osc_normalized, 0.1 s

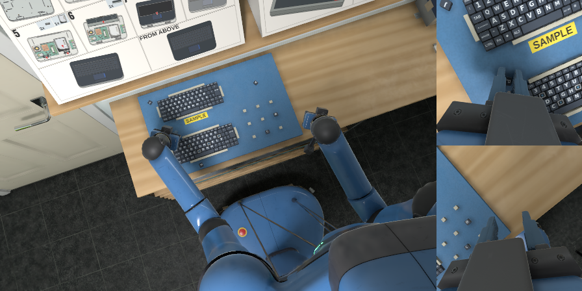R 416 -200 113, 37 -22 -90, -51 -86 0, 45. L 538 288 30, 34 -22 -91, -55 -84 0, 16. Base. Camera 216 192 1342, 17 -4 -98, -32 -95 -2

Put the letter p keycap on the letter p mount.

[0.000, 0.000, 0.000, 0.000, 0.000, 0.000, 0.04, 0.000, 0.000, 0.000, 0.000, 0.000, 0.000, 1.00, 0.000, 0.000, 0.000]
